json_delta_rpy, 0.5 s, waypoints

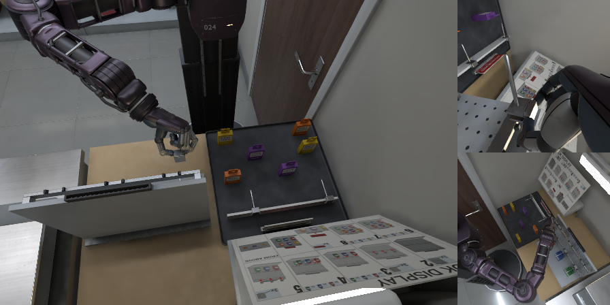R 545 -178 1241, 68 -3 -74, 4 100 0, 11, tips 14 23 91, 15 54 92, 5 38 52, -9 36 47, -19 35 43. Base. Camera 822 -143 1768, -44 13 -89, 21 98 4

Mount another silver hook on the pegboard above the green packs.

{"arm": {"position": {"x": -2.9, "y": -129.5, "z": 8.8}, "rotation": {"roll": -0.4, "pitch": 1.2, "yaw": 0.1}, "grip": 0.00, "thumb": {"thumb_x": 0.9, "thumb_y": 11.6, "thumb_z": -5.3}, "index": {"index_x": 2.2, "index_y": -11.2, "index_z": -5.5}, "middle": {"middle_x": 0.0, "middle_y": 0.0, "middle_z": -0.1}, "ring": {"ring_x": 0.3, "ring_y": -0.1, "ring_z": 0.1}, "little": {"little_x": 0.6, "little_y": -0.8, "little_z": 0.6}}}
